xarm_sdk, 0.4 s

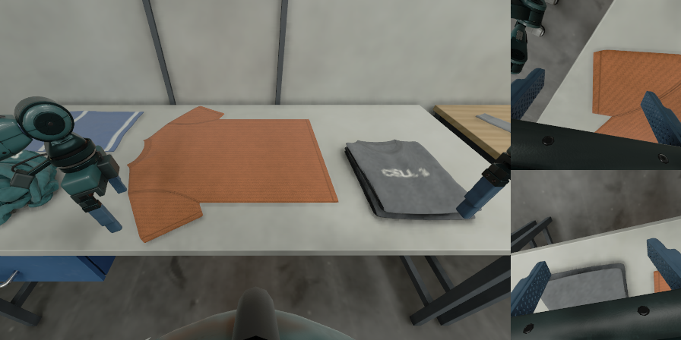R 329 -387 1063, 0 0 -100, -1 100 0, 110. L 420 299 959, -3 -15 -99, 93 35 -8, 110. Base. Head 0 42. Camera 113 0 1339, 74 0 -67, 0 -100 0
right.set_servo_cartesian([329.2, -387.2, 1063.2, 179.9, 0.0, -179.7])
right.set_gripper_position(850)
left.set_servo_cartesian([419.6, 299.4, 958.8, -175.5, 7.3, 111.3])
left.set_gripper_position(850)
base.move(0.0, 0.0, 0.0)
head.move(0.1, 42.1)

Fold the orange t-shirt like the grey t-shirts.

right.set_servo_cartesian([329.2, -387.1, 1063.3, 179.8, 0.0, -179.7])
left.set_servo_cartesian([440.4, 283.3, 967.4, -179.5, 2.1, 95.5])
base.move(-0.1, 0.1, 0.0)
